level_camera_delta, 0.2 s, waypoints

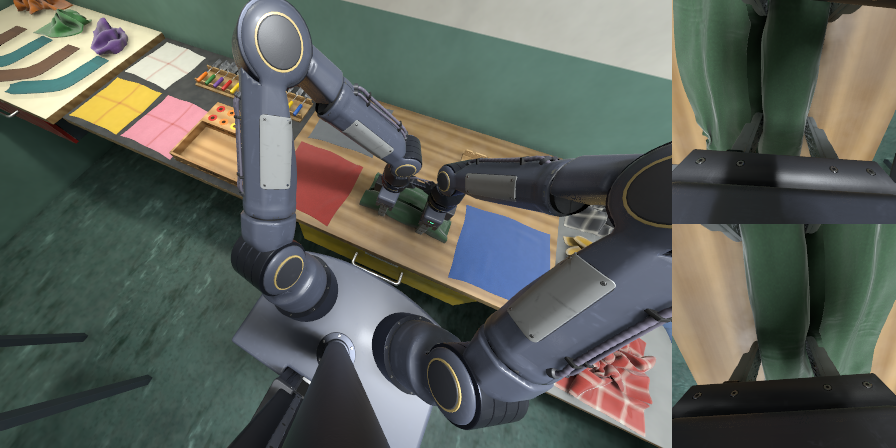R 261 625 283, 0 100 0, 44 0 90, 55. L 152 617 338, 1 100 2, -44 3 -90, 52. Base. Head 30 66. Camera 1463, 0 91 40, 100 0 0

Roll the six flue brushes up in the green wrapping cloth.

R500500500500500500499 L499508498498500502502
